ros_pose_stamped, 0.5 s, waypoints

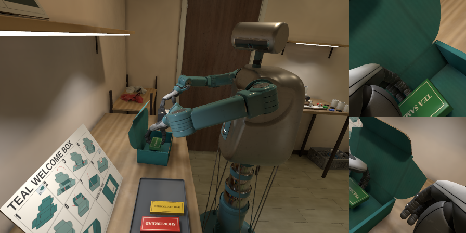R 469 -156 173, -12 32 -94, 94 35 0, 28, tips 15 25 124, 21 69 126, 4 69 125. L 488 44 65, 0 0 -100, -100 -10 0, 54, tips 15 -11 124, 21 -79 125, 4 -80 125. Base. Camera 246 977 611, 15 -92 -38, -98 -19 7
right_pose: {position: {x: 0.4686, y: -0.1559, z: 0.1726}, orientation: {x: -0.563, y: -0.808, z: -0.099, w: 0.142}}
right_gripper: {position: 0.0284}
right_thumb: {thumb_x: 0.0148, thumb_y: 0.0251, thumb_z: 0.1242}
right_index: {index_x: 0.0209, index_y: 0.0686, index_z: 0.1256}
right_middle: {middle_x: 0.0042, middle_y: 0.0685, middle_z: 0.1248}
left_pose: {position: {x: 0.4883, y: 0.0445, z: 0.0653}, orientation: {x: 0.740, y: -0.673, z: -0.001, w: 0.001}}
left_gripper: {position: 0.0540}
left_thumb: {thumb_x: 0.0153, thumb_y: -0.0106, thumb_z: 0.1244}
left_index: {index_x: 0.0213, index_y: -0.0794, index_z: 0.1252}
left_middle: {middle_x: 0.0044, middle_y: -0.0800, middle_z: 0.1250}
base: {forward: 0.0000, left: 0.0000, turn_left: 0.000}

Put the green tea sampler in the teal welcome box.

right_pose: {position: {x: 0.4687, y: -0.1560, z: 0.1730}, orientation: {x: -0.563, y: -0.808, z: -0.099, w: 0.142}}
right_gripper: {position: 0.0287}
right_thumb: {thumb_x: 0.0147, thumb_y: 0.0251, thumb_z: 0.1242}
right_index: {index_x: 0.0209, index_y: 0.0689, index_z: 0.1248}
right_middle: {middle_x: 0.0042, middle_y: 0.0687, middle_z: 0.1249}
left_pose: {position: {x: 0.4885, y: 0.0443, z: 0.0217}, orientation: {x: 0.739, y: -0.673, z: 0.002, w: 0.001}}
left_gripper: {position: 0.0392}
left_thumb: {thumb_x: 0.0151, thumb_y: -0.0190, thumb_z: 0.1245}
left_index: {index_x: 0.0211, index_y: -0.0747, index_z: 0.1245}
left_middle: {middle_x: 0.0044, middle_y: -0.0774, middle_z: 0.1243}
base: {forward: 0.0000, left: 0.0001, turn_left: 0.000}
